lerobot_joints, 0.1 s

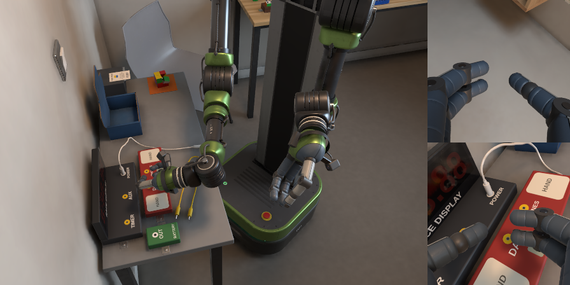R joints -41 31 58 -73 -83 -153, 604 -37 94, 10 -85 -51, -99 -2 -16, 22, tips 0 -20 129, 12 19 131, -12 19 131. L joints 21 0 144 -19 -50 -138, 543 407 362, 85 20 -49, 26 65 71, 23, tips 0 20 145, 12 -19 147, -12 -19 147. Torso joints 542. Base. Camera 929 609 979, -47 -49 -73, -71 70 -2
{"right_j1.pos": -40.9, "right_j2.pos": 31.0, "right_j3.pos": 58.0, "right_j4.pos": -73.3, "right_j5.pos": -82.7, "right_j6.pos": -152.9, "right_grip.pos": 17, "right_thumb_x.pos": 0.0, "right_thumb_y.pos": -19.7, "right_thumb_z.pos": 129.3, "right_index_x.pos": 11.5, "right_index_y.pos": 19.3, "right_index_z.pos": 130.9, "right_middle_x.pos": -11.5, "right_middle_y.pos": 19.0, "right_middle_z.pos": 130.8, "left_j1.pos": 20.6, "left_j2.pos": -0.4, "left_j3.pos": 144.0, "left_j4.pos": -18.9, "left_j5.pos": -50.0, "left_j6.pos": -138.4, "left_grip.pos": 18, "left_thumb_x.pos": 0.0, "left_thumb_y.pos": 20.2, "left_thumb_z.pos": 145.4, "left_index_x.pos": 11.5, "left_index_y.pos": -19.4, "left_index_z.pos": 146.8, "left_middle_x.pos": -11.5, "left_middle_y.pos": -19.4, "left_middle_z.pos": 146.8, "t1.pos": 541.5, "forward.pos": 0.0, "left.pos": 0.0, "turn_left.pos": 0.0}

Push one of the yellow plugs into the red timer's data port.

{"right_j1.pos": -41.4, "right_j2.pos": 33.1, "right_j3.pos": 62.5, "right_j4.pos": -65.5, "right_j5.pos": -89.5, "right_j6.pos": -139.5, "right_grip.pos": 17, "right_thumb_x.pos": 0.0, "right_thumb_y.pos": -19.7, "right_thumb_z.pos": 129.4, "right_index_x.pos": 11.5, "right_index_y.pos": 19.4, "right_index_z.pos": 130.8, "right_middle_x.pos": -11.5, "right_middle_y.pos": 19.8, "right_middle_z.pos": 130.7, "left_j1.pos": 20.6, "left_j2.pos": -0.4, "left_j3.pos": 144.0, "left_j4.pos": -18.9, "left_j5.pos": -50.0, "left_j6.pos": -138.4, "left_grip.pos": 18, "left_thumb_x.pos": 0.0, "left_thumb_y.pos": 20.3, "left_thumb_z.pos": 145.2, "left_index_x.pos": 11.5, "left_index_y.pos": -19.3, "left_index_z.pos": 146.1, "left_middle_x.pos": -11.5, "left_middle_y.pos": -19.3, "left_middle_z.pos": 146.1, "t1.pos": 541.5, "forward.pos": 0.1, "left.pos": 0.0, "turn_left.pos": 0.0}
